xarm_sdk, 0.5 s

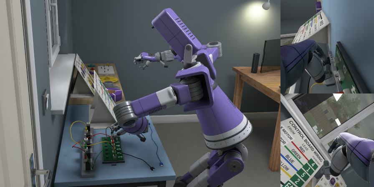R 468 -424 334, 71 -7 -70, 65 44 62, 14, tips 17 27 106, 17 67 108, 7 43 74, -10 40 66. L 505 29 46, 83 25 -50, -35 93 -11, 5, tips 18 -33 107, 18 -59 108, 7 -45 62, -10 -43 55. Base. Camera 0 1576 843, 20 -92 -32, -97 -22 3
right.set_servo_cartesian([467.6, -424.0, 334.5, 138.5, 21.3, 106.4])
right.set_gripper_position(123)
right.move_thumb(17.5, 26.6, 106.4)
right.move_index(17.2, 67.5, 107.8)
right.move_middle(6.6, 43.4, 74.3)
right.move_ring(-9.9, 40.5, 66.2)
left.set_servo_cartesian([504.8, 29.2, 45.9, -167.2, 59.0, -148.7])
left.set_gripper_position(41)
left.move_thumb(18.3, -32.5, 106.9)
left.move_index(18.1, -59.0, 108.4)
left.move_middle(6.7, -45.4, 62.3)
left.move_ring(-9.9, -43.4, 55.2)
base.move(0.0, 0.0, 0.0)

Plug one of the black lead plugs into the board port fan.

right.set_servo_cartesian([467.4, -424.0, 334.4, 138.5, 21.3, 106.4])
right.set_gripper_position(124)
right.move_thumb(16.8, 26.2, 106.7)
right.move_index(17.1, 68.1, 107.5)
right.move_middle(6.6, 43.5, 74.4)
right.move_ring(-9.9, 40.6, 66.2)
left.set_servo_cartesian([503.2, 29.5, 45.3, -169.5, 60.2, -148.6])
left.set_gripper_position(0)
left.move_thumb(18.5, -41.6, 101.9)
left.move_index(20.4, -49.8, 102.4)
left.move_middle(6.7, -45.3, 62.2)
left.move_ring(-9.9, -43.4, 54.7)
